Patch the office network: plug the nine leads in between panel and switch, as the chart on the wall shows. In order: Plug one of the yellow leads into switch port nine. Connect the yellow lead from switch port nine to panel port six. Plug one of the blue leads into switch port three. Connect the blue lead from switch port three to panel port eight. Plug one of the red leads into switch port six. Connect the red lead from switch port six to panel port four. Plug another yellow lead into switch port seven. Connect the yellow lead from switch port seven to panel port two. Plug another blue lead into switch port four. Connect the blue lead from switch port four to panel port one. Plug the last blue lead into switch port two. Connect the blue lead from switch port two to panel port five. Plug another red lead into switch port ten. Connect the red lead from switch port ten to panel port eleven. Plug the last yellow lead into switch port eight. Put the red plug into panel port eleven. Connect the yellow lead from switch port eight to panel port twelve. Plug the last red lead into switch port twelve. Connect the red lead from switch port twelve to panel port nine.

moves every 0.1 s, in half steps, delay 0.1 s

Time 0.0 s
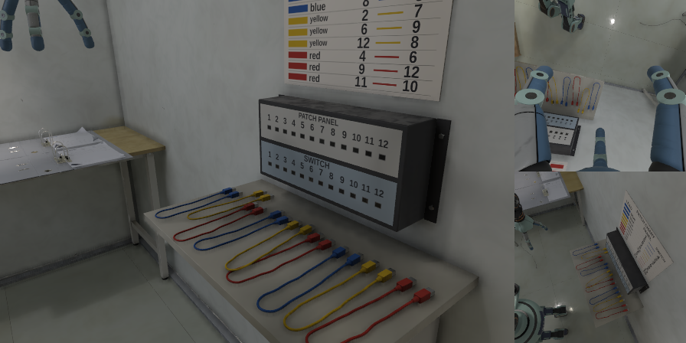C520 R403500431500600499466501594142t500418647i571541647m429541647e415433345

hold
B500502503
B499508511
B497515521
B496522530
B495527538
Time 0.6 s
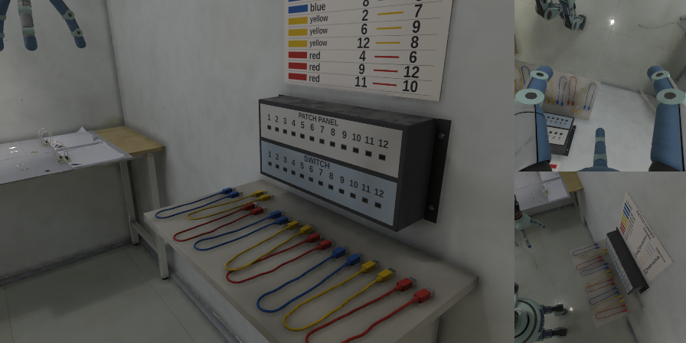C520 R397500434500600499462501592142t500418647i571541647m429541647e413433347

B494531543
B493533546
B493532545
B494529541
B495525535
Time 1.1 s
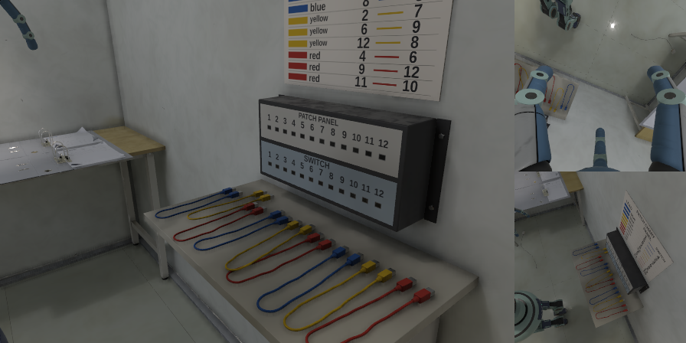C520 R367500444500600499447501585142t500418647i571541647m429541647e398433361

B497519528
B498512519
B499505508
hold
hold
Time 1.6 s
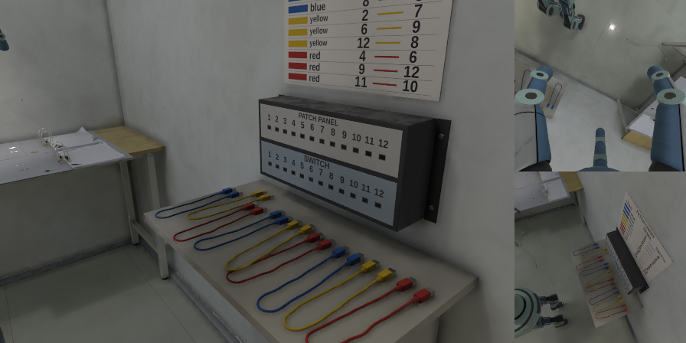C520 R354500447500600499441501581142t500418647i571541647m429541647e389433367

hold
hold
hold
hold
R513510507502506501500t500504500i496498500m504498500
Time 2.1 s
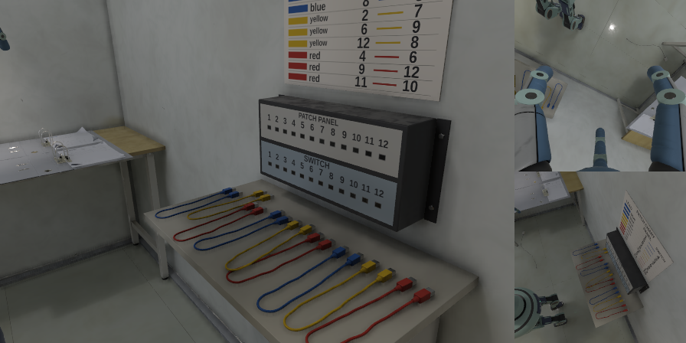C520 R354500446500600499441501581142t500418647i571541647m429541647e389433367

R526520517502514501500t500512500i490494500m510494500
R541530525504522501500i490494500m510494500
R550538532506526502500t500510499i491495499m509495499
R557542536506530502500t500507500i491495500m509495500
R558544538508532500500t500506500i490495500m510495500
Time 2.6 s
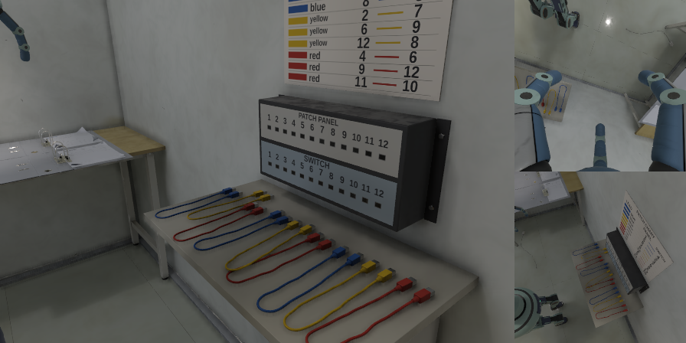C520 R364507453499600502456497590120t500431647i559534647m441534647e391433369

R558546540508532500500t500505500i490494500m510494500
R558546538508530502500t500506500i490494500m510494500
R561546535508530502500t500507500i490494500m510494500
R564544531508532500500t500508500i490494500m510494500
R566544524508532500500t500508500i490494500m510494500
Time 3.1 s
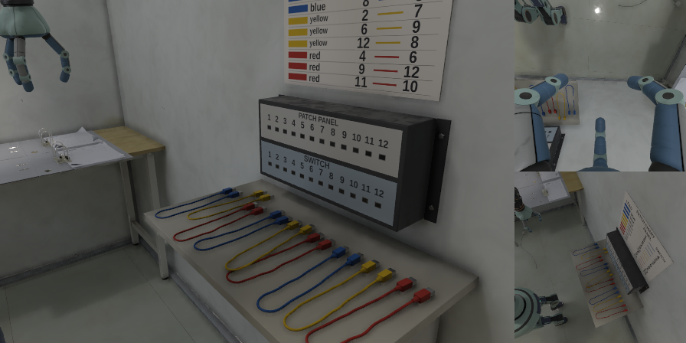C520 R380520463499600509485491598092t500441647i544526647m456526647e395436374

R568546518510532501500t500509500i490494500m510494500
R570544510510532503500t500509500i490494500m510494500
R571542504508532502500t500509500i489494500m511494500
R572542500508532500500t500512500i489494500m511494500
R573542498508532500500t500512500i489494500m511494500
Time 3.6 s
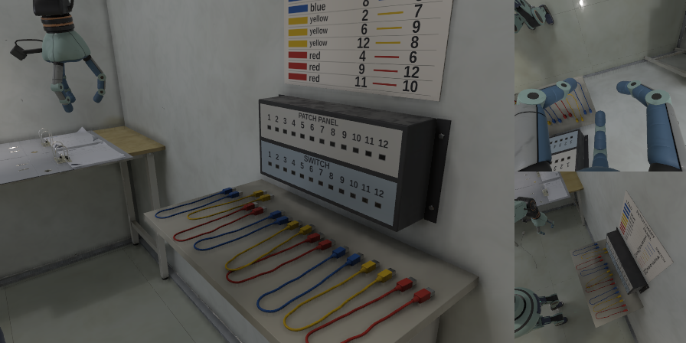C520 R399532467502599516516484597060t500455647i530517647m470517647e400437376

R572540494508532502500t500512500i489494500m511494500
R573540490508532502500t500512500i495497500m505497500
R574540486508532502500t500512500i495497500m505497500
R572538484508532502500t500513500i496498500m504498500
R573536482508532500500t500503499i493496498m507496498
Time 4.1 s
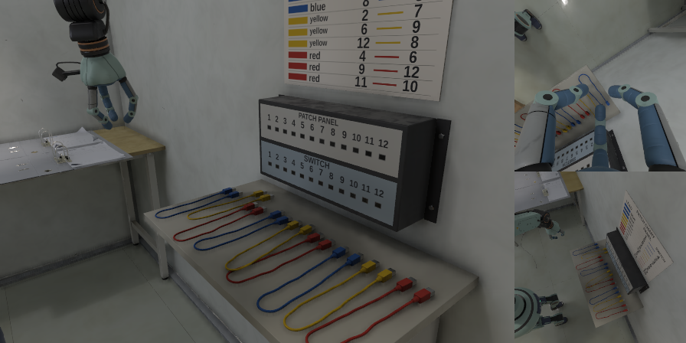C520 R419543465505597522544478587031t500473647i519511647m481511647e406438376

R573536480508532500500t500513494i481489490m519489490
R572536479508532502500t500505498i495497497m505497497
R570536477508530502500t500513496i489493494m511493494
R571536475508530500500t500497504i509505505m491505505
R573536476510532501500t500499501i501501501m499501501
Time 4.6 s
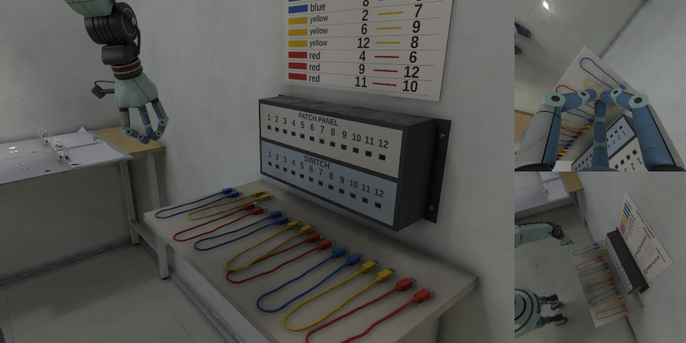C520 R439553459511596527568473568003t500487643i507503642m493503642e412439376

R571534473510530501500t500494503i509506504m491506504
R572534471510530501500
R572534471510530501500
R572534471510530501500
R572534471510530501500
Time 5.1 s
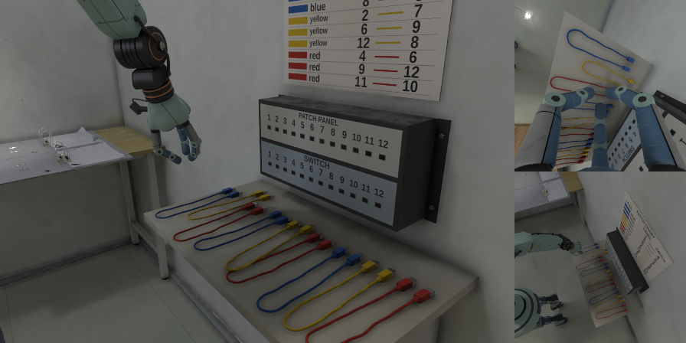C520 R459563452518593532585469542020t500482646i515509646m485509646e419442377

R572534471510530501500
R572532471510530501500
R572534469510530501500
R572532471513528499500
R574534470513528499500
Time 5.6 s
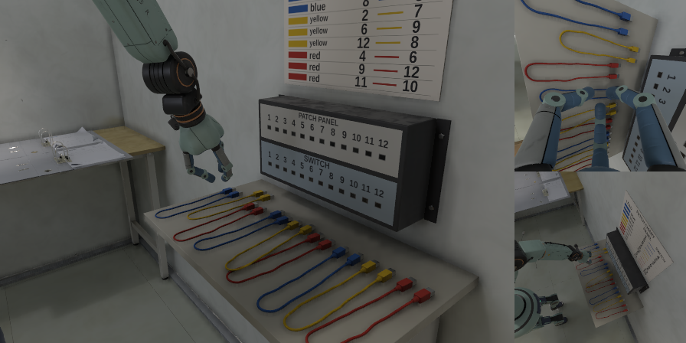C520 R479572445527590535593467514021t500481646i516509646m484509646e429447379

R574534470513528499500
R574532470515526498500
R575532468515526498500
R575532468515526498500
R572534469515526498500
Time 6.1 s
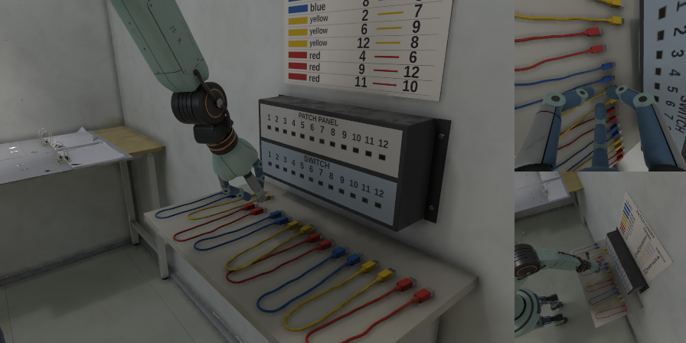C520 R499581437537585538593467485021t500481646i516509646m484509646e440454380

R572532471515526498500
R565530474515522498500
R554524477513518497500
R538518483509512496500
R525512490505508497500
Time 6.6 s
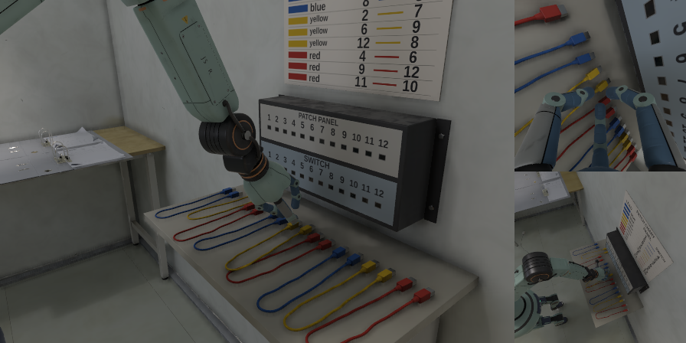C520 R516589430546579540587469462021t500481646i516509646m484509646e451463379

R514506495502504499500
hold
hold
hold
R510516511500502500500
R519532522
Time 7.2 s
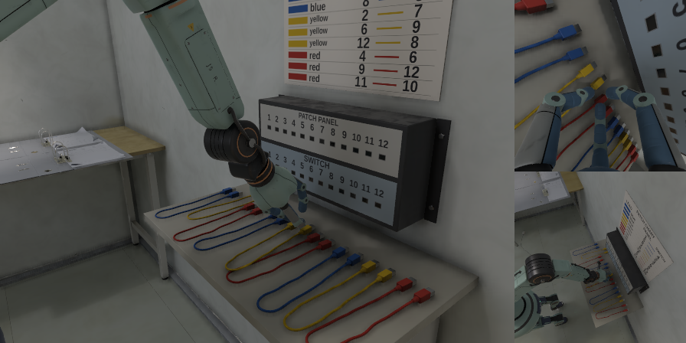C520 R518590429548578541586468460021t500481646i516509646m484509646e453466379

R521536524500502500500
R518532519
R511526513
R505520505
R501514502m498500501
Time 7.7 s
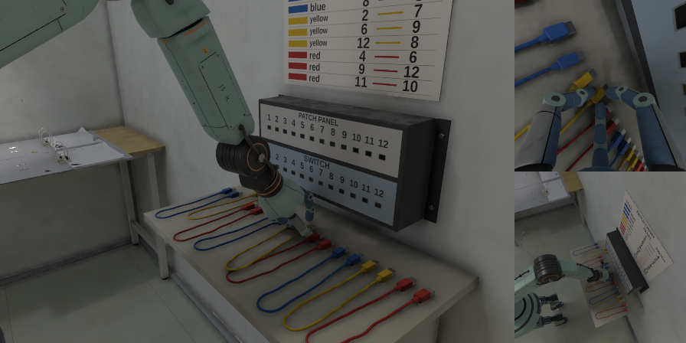C520 R523599434548578540585469458020t500481646i516509646m486510646e457474383

Rm495498502
R500510500t500504500i497498500m498496502
R500510500502500501500m498496502
Rt500505500i496498500m499495501
Rt500499500i496498500m495498501
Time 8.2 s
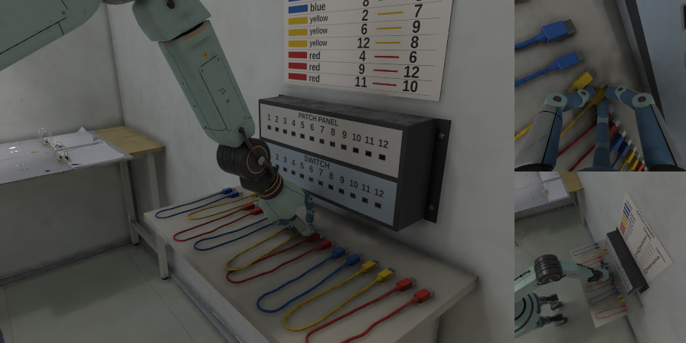C520 R523599434549578540585468458015t500484647i514508646m492510645e457475383

Rt500499500
Ri496498501
Ri496498500m494498502
Ri496497500
Ri495497500
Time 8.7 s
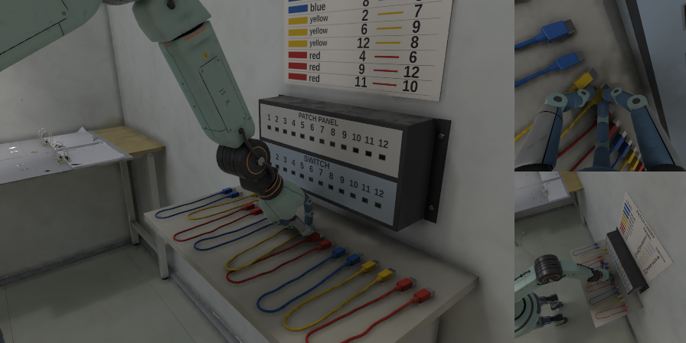C520 R523599434549578540585468458011t500483647i510506647m493510644e457475383

Ri495497500
Rt500503499i497499498m497496501
R500508500t500506497i494497495m501494498
R498506499
R496500499t500506497i494497496m501494498
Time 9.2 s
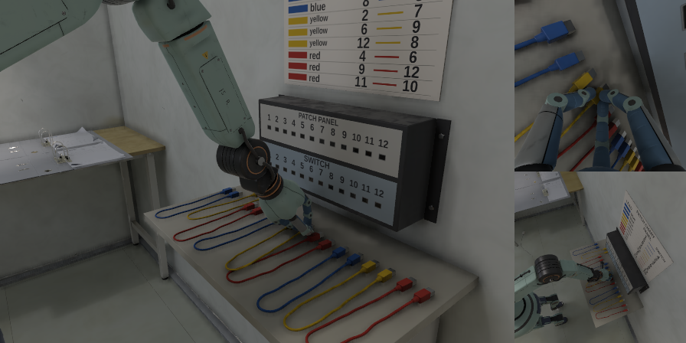C520 R523599434549578540585468458007t500484646i506503646m493509645e457475383

R491488494t500506498
R485472488i495498497m502494498
R479460486t500506498i495498497m504494497
R477456486
R483460487
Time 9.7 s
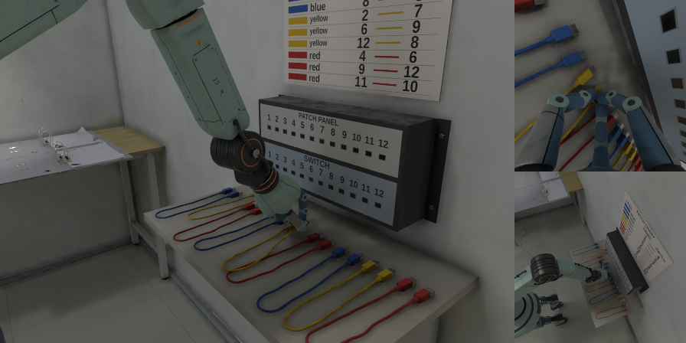C520 R520594432549577540585468458003t500487646i503501644m491508645e455470381

R488468491
R493480496
R498492499
R500498500
hold
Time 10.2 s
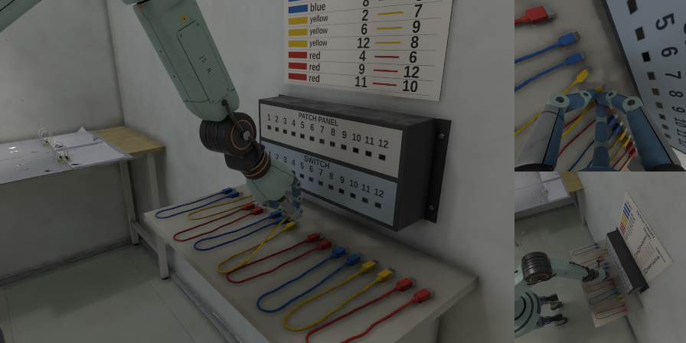C520 R517587430549578540585469458002t500487646i502501643m491508645e451463378

hold
R509518506
R517534513
R519540513
R519538513
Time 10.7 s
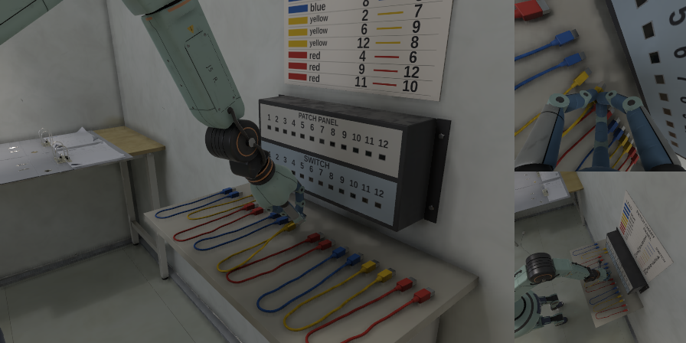C520 R520591432548578540585469458002t500487646i502501643m491508645e453466380

R516534510
R513526507
R509516506
R505510503i496498498m505494497
R501506502t500502499i501501500m502496498
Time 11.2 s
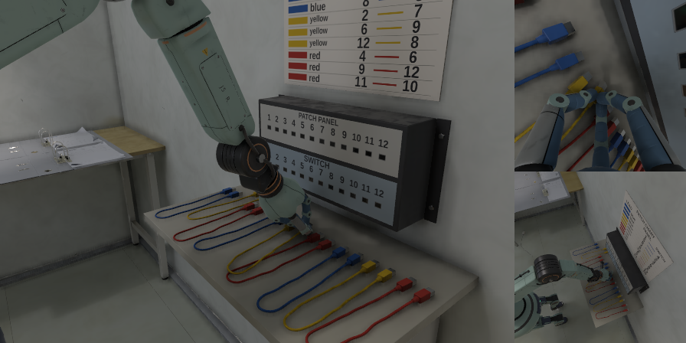C520 R523598434549578540585469458002t500487646i502501643m491508645e457474383

Rt500496500i509506502m496500500
Rt500493501i515509503m491502502
Rt500492501m490502502
Rm489502503
Rt500498500m490501502
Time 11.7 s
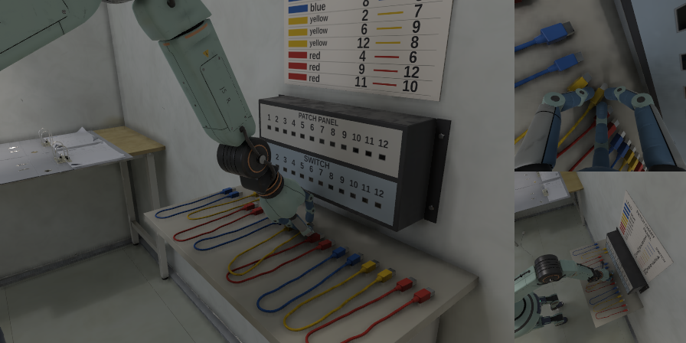C520 R523599435549577540585468458020t500480646i515509646m487510645e457475383

Rm490500502
R499502498
R493486494m491500502
R487470488m491500502
R483460487m497500501
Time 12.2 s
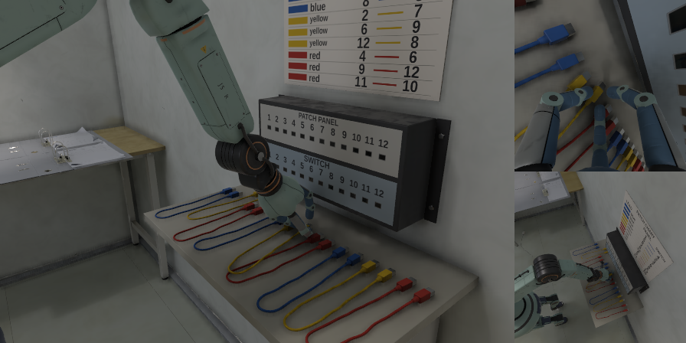C520 R522596434549578540585468458027t500479646i517510646m479510647e456473383

R482464489m503500500
R491478494m505500499
hold
R500500500
hold
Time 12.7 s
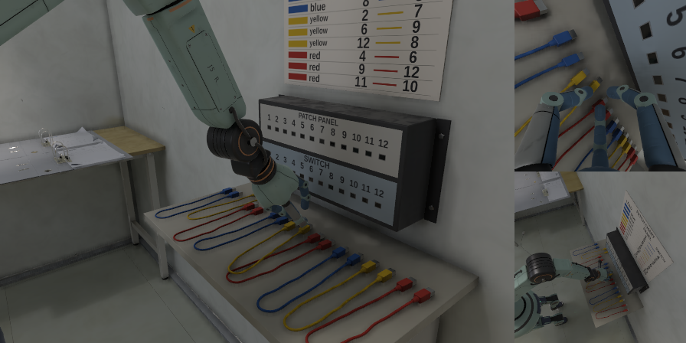C520 R520590432549578540585469458026t500479646i517510646m481511647e453467380

R499502502
R503510503500496500500
R507518506500490500500
R510526509499488502500
R510530511499488502500
R508526508500488500500
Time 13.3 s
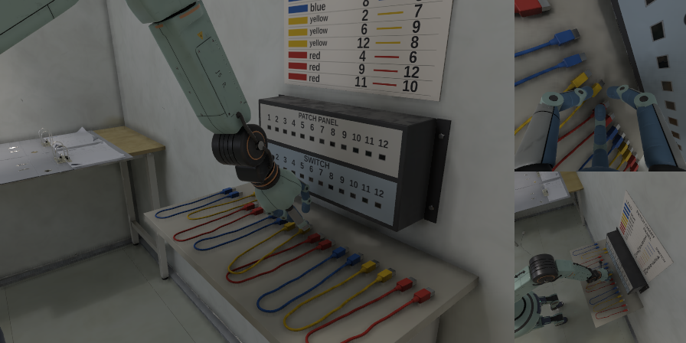C520 R521594433546578543588469463026t500479646i517510646m481511647e455470380

R507522506500492500500
R505520505500496500500
R503518505
R501516502
Rt500504500i496498500m499496501
